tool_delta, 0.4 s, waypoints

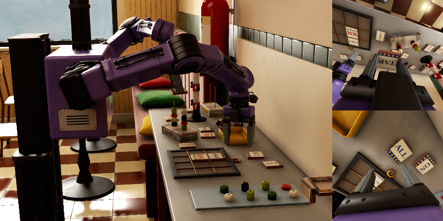R 232 477 1555, 0 100 0, 86 0 -51, 72. L 34 319 1717, 23 97 9, -18 -5 98, 54. Base. Camera 1296, -1 23 97, 100 2 0

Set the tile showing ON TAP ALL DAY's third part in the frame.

R524530507500500461500 L541347565501498508495 B500500500
